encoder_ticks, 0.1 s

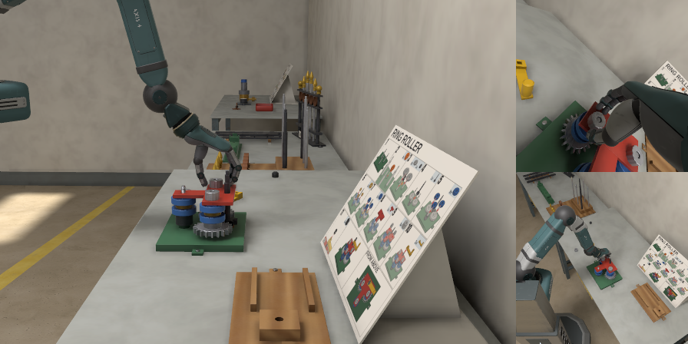R joints 53 48 118 -26 4, 390 -403 114, 6 -1 -100, 56 -83 4, 42, tips 15 18 124, 24 75 125, 7 76 126. Torso joints 769. Base. Camera -662 -1118 437, 84 48 -23, 50 -87 1
2648,2594,3394,1755,2099,42,15,18,124,24,75,125,7,76,126,769,0,0,2048

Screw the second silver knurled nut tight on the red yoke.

2639,2593,3393,1753,1991,42,15,18,124,24,75,125,6,76,126,769,0,0,2048
